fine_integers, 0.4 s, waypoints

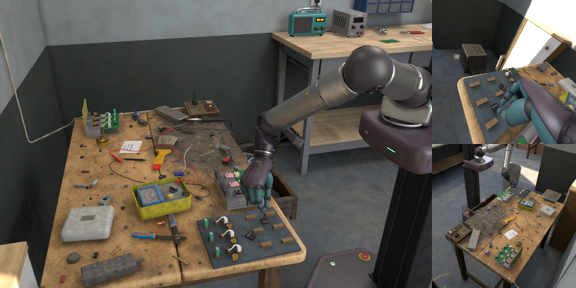R 508 44 59, -14 18 -97, 79 61 0, 0, tips 15 36 124, 16 58 125, 6 43 73, -10 40 66, -21 39 59. Base. Camera 860 867 714, -22 -86 -46, -97 25 -1
50780,4411,5888,-12919,-26328,-1426,0,1523,3581,12369,1609,5843,12472,618,4319,7337,-979,4030,6565,-2128,3904,5922,0,0,0

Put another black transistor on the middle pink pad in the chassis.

50746,3657,5779,-20677,-21131,-2262,337,1480,3319,12451,1530,5993,12548,612,4336,7350,-988,4008,6562,-2131,3904,5988,-2,3,0
